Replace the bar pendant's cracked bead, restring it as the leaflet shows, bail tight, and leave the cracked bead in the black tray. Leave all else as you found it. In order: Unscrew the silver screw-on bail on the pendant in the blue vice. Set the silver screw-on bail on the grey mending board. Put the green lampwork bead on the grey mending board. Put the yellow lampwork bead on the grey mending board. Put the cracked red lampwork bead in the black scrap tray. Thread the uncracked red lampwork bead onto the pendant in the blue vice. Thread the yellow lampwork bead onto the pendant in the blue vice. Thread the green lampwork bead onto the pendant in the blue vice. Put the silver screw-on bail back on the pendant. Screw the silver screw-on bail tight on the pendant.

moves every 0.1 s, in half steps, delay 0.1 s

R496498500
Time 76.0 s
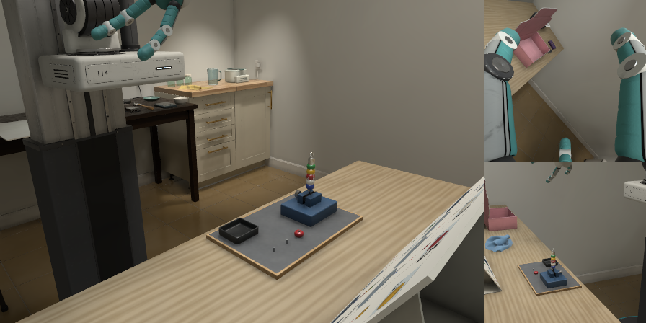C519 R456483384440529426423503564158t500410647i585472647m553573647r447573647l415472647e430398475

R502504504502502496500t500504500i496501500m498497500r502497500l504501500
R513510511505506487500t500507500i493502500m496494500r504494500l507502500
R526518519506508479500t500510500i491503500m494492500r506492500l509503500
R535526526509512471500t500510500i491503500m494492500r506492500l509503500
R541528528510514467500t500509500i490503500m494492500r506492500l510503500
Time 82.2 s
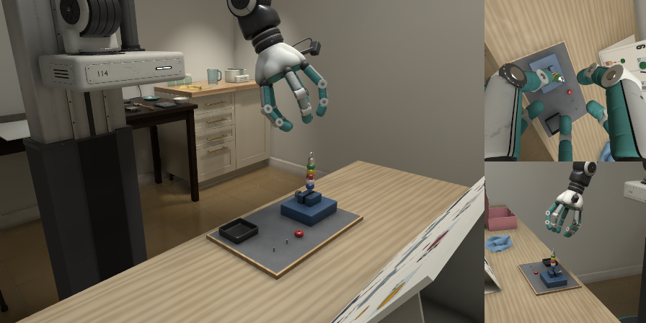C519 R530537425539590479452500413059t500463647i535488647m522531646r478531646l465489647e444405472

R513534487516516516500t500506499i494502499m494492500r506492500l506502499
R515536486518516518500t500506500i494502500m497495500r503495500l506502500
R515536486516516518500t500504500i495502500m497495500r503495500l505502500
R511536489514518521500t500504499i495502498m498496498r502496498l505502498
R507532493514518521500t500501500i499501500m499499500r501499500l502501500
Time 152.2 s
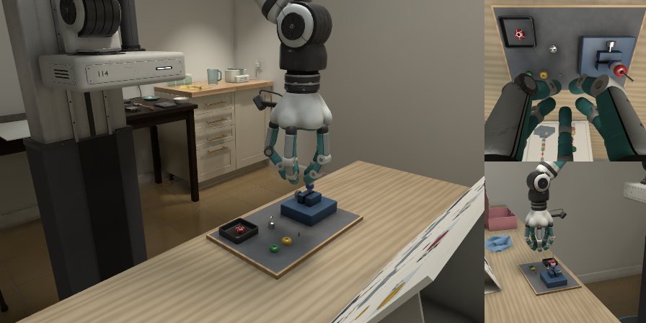C519 R524558401500600501599500483028t500478647i520493647m513518647r487518647l480494647e462430449

R480568462
R488570479
R493556493
R496536498
R496516502
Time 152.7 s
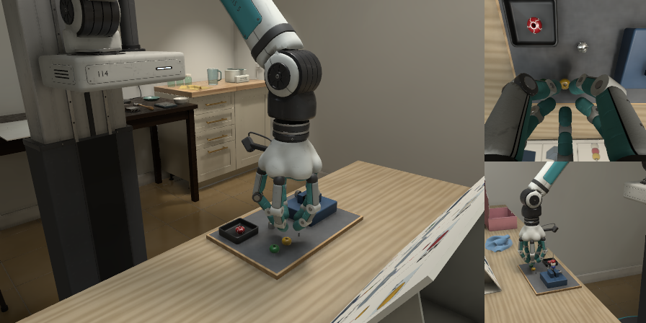C519 R520576392500600501599500483028t500478647i520493647m513518647r487517647l480494647e464443440

R498504502
hold
hold
R498506498
R498516498
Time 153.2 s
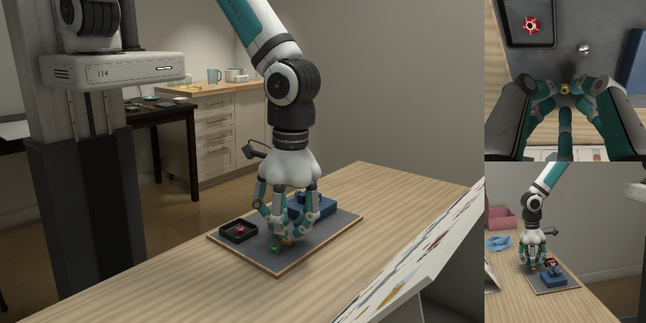C519 R520578392500600500599500483028t500478647i520493647m513518647r487517647l480494647e465444440

R498520498
R498518500
R496516500
R498512500
R498506500
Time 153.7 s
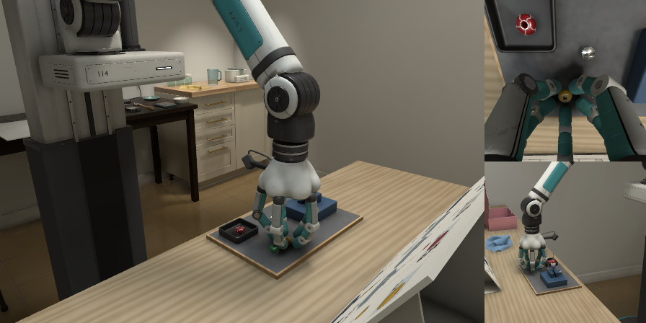C519 R520584392500600500599500483028t500478647i520493647m513518647r487517647l480494647e466448439

hold
hold
Rt500503500i497501500m498497500r503497500l503501500
Rt500505500i495502500m497496500r503495500l505501500
Rt500505500m497495500r504495500
Rt500505500i495502500m497495500r504494499l505502500
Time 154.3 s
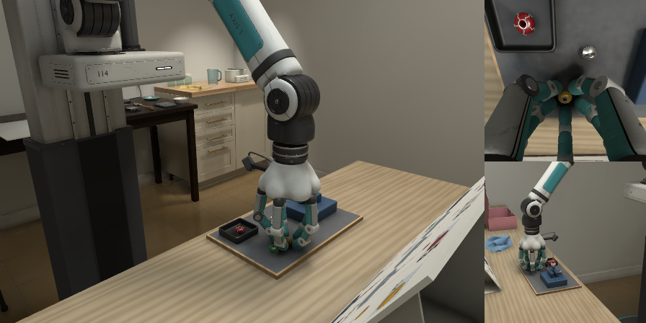C519 R520584391500600500599500483024t500481647i518494647m511516647r488516647l482494647e466448439

Rt500505500i495502500m497495500r504494499l505502500
Rt500505500i495502500m496495500r504494499l505502500
Rt500501499i498501499m499498499r501498499l502500499
Rt500504497i494502496m496494496r504495496l506502496
Rt500505496i493502495m495493494r505494494l507502495
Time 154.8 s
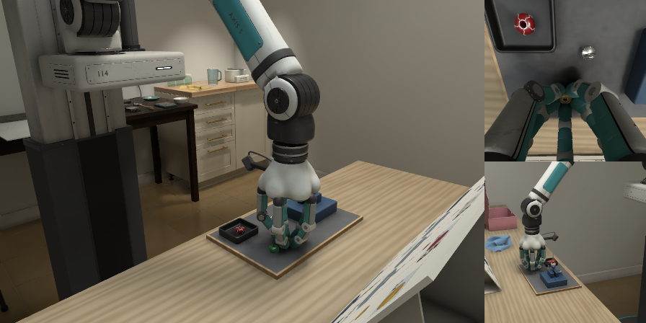C519 R520584392500600500599500483014t500485648i514495648m509512648r491512648l486496648e466448439

Rt500505497i493502496m496494495r505494495
R496490500r505495497l506502497
R498474500t500504498m496495497
R498452500
R500428502
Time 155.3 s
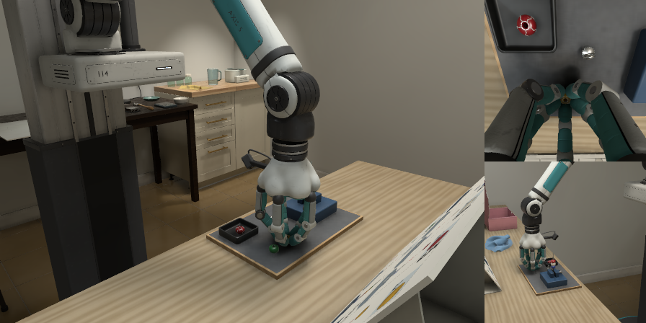C519 R520582392500600500599500483013t500486646i514496647m509511646r492511647l487496647e466447439

R503416510
R509416523
R519424542
R531436563
R537446578
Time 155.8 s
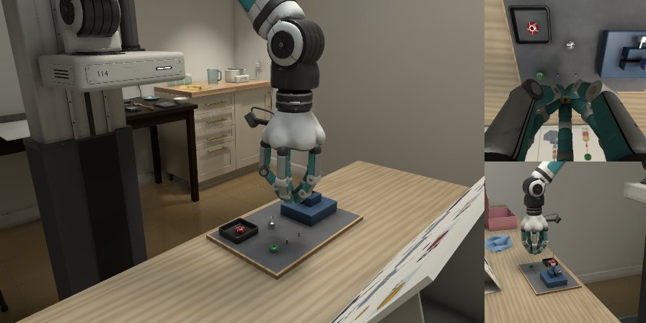C519 R522562397500600500599500483013t500486646i514496647m509512647r492511647l487496647e462433446

R540452584
R537462580
R534472571
R524488552
R511508527
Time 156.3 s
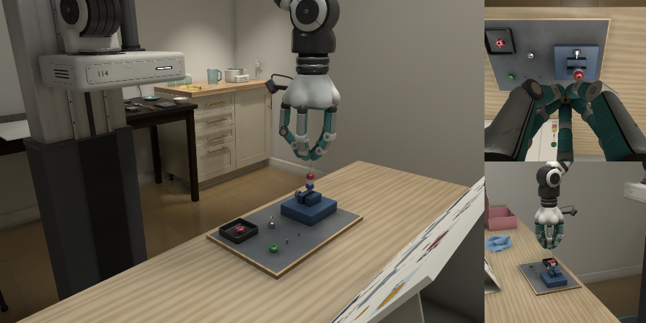C519 R533551418500600500599500483013t500486646i514496647m509512647r492511647l487496647e464425458

R501516510
Ri494501497r505494496
hold
hold
R498502498
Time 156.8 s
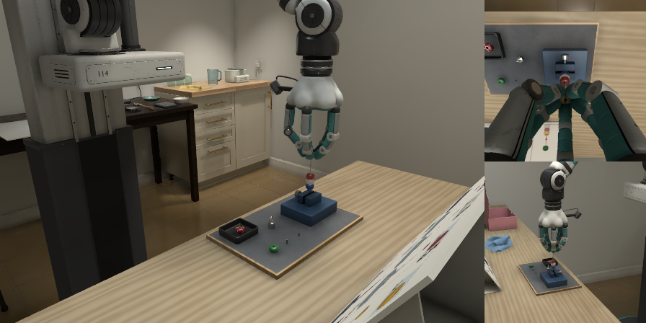C519 R535553422500600500599500483013t500486646i514495647m509512647r492511647l487496647e465426460

R498506498
R496508498
R496510498
R496516500
R498524500
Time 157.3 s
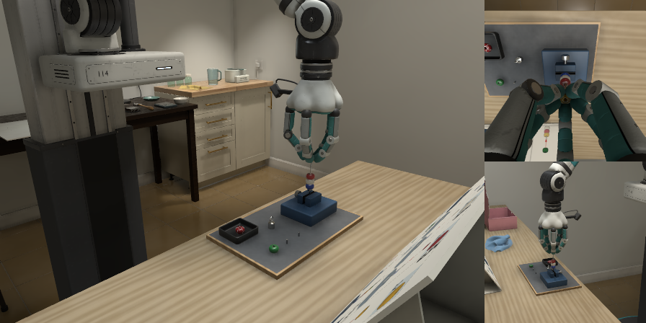C519 R535555421500600500599500483013t500486646i514495647m509512647r492511647l487496647e466427459

R498526500
R498524500
R496514500
R496504500
hold
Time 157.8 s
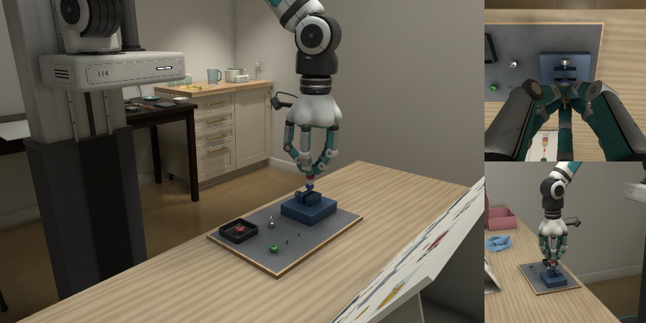C519 R535561421500600500599500483013t500486646i514495647m509512647r492511647l487496647e468430458

hold
Rt500502499i497501498m498498498r502497498l503500498
Rt500499500i499500500m500499500r500499500l501500500
Ri501500500m500501500r500501500l499500500
Rm500501500r500501500l499500500
Rt500499500i501500500m501501500r500501500
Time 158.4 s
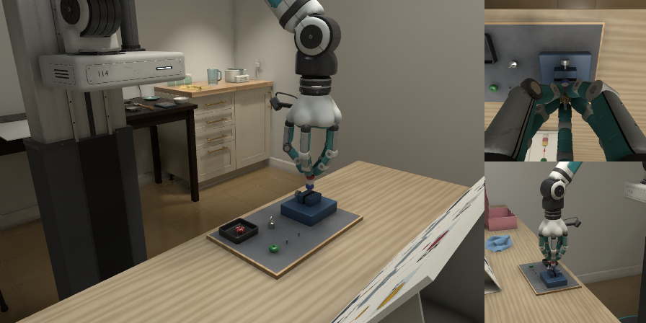C519 R535561421500600500599500483015t500484647i515495647m509512647r491512647l486495647e468430458

R498496498m501501500r499501500l499500500
R498484498t500495500i504498500m503504500r497504500l495498500
R496468498i505498500r496505500l494498500
R496450498r497504500
R493444493m501502500r498502499
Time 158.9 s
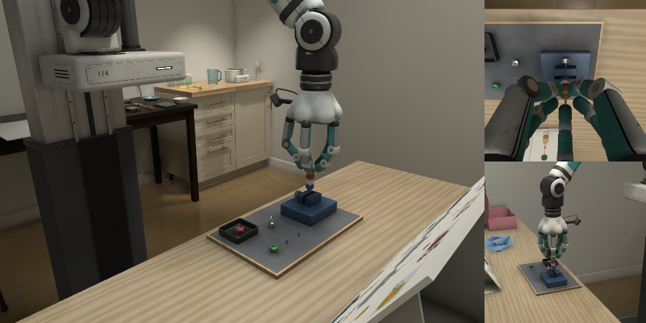C519 R535558421500600500599500483023t500480646i518494647m512515647r489515647l482494647e467428459

R478468468t500499500
R463502442
R453526425
R453534421
R451536421
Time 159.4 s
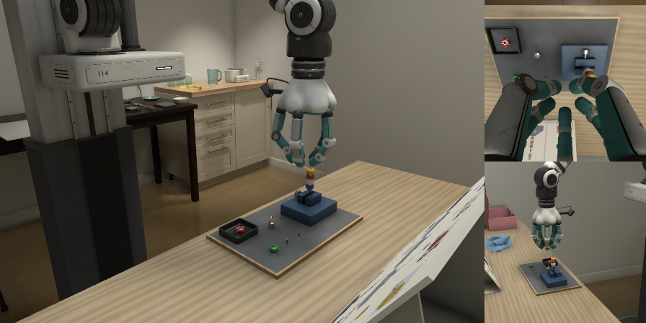C519 R528554410500600500599500483027t500479646i520493647m513517647r487517646l479493647e462426454

R449536423
R451542425
R456550430
R468560449
R478564468
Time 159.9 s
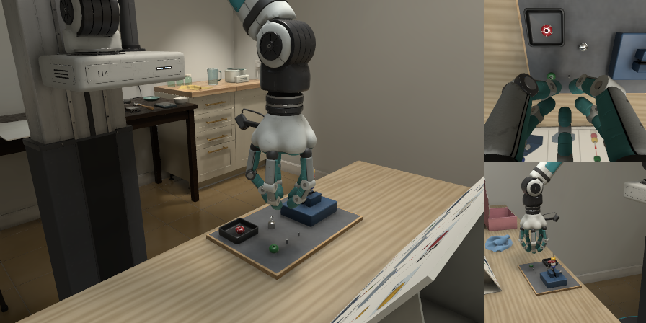C519 R516566390500600501599500483027t500478646i520493647m513517647r487517646l479493647e460435441

R488554485
R496538496
R498518500
hold
hold
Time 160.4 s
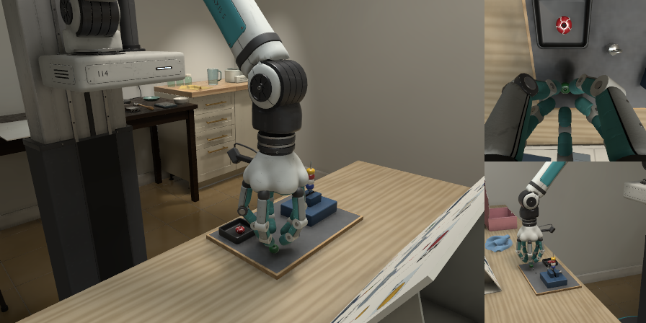C519 R513578385500600500599500483027t500478646i520493647m513517647r487517646l479493647e462444436

hold
hold
hold
R500498502
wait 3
R496506500
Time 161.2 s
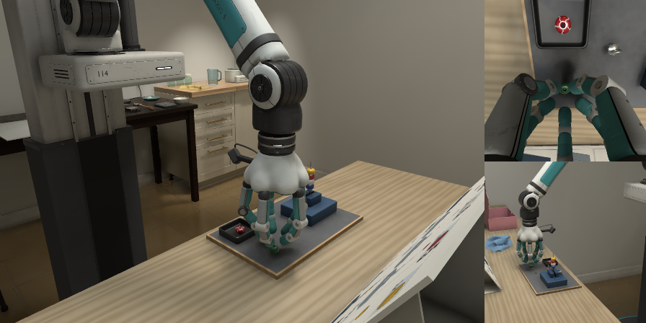C519 R513578386500600500599500483027t500478646i520493647m513517647r487517646l479493647e462444437

R496516500
R498520500
R500518500
R498516500
R498512500
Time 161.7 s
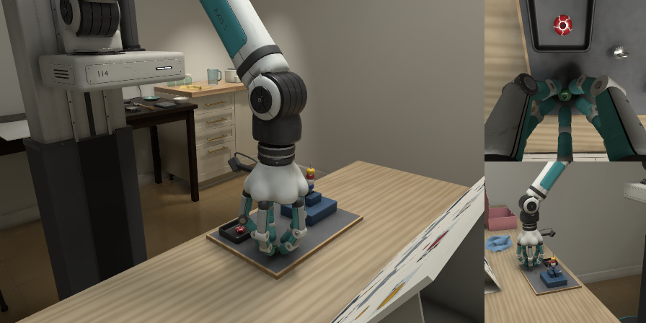C519 R513583386500600500599500483027t500478646i520493647m513517647r487517646l479493647e463447436

hold
hold
hold
Rt500503500i496502500m498497500r502498500l504501500
Rt500505500i494502500m497495500r503497500l505502500
Rr503497500l505502499
